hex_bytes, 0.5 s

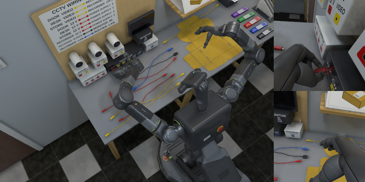R 373 1189 964, -45 88 -15, -33 0 94, 96, tips 15 -12 123, 21 106 124, 4 106 125, -13 107 122, -28 104 102. L -203 1402 877, -41 71 57, 77 -6 63, 0, tips 12 -38 123, 16 -58 125, 7 -45 64, -10 -43 56, -22 -42 51. Base. Camera 2246, -3 89 45, 100 3 0

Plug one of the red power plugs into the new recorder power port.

7FF7FB7FD80080080000080080080080080080080080080080080080080080080083781E8438148066EEFFF8008008008008008008017F37FD8017F27F5800800800800800800
